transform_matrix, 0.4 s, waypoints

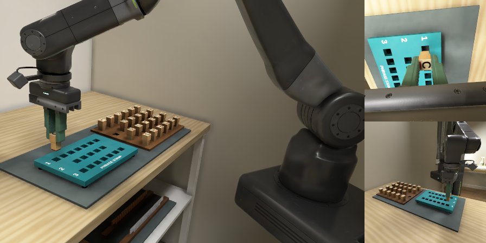R 427 489 97, 0 0 -100, 84 55 0, 19. Base. Camera -258 613 403, 77 -54 -34, -53 -84 13
matrix: -0.546 0.838 -0.002 0.427 0.838 0.546 -0.002 0.489 0.000 -0.003 -1.000 0.097; gripper: 0.019
base: 0.000 0.000 0.000

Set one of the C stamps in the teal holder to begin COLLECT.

matrix: -0.547 0.837 -0.002 0.428 0.837 0.547 -0.002 0.489 0.000 -0.003 -1.000 0.075; gripper: 0.000
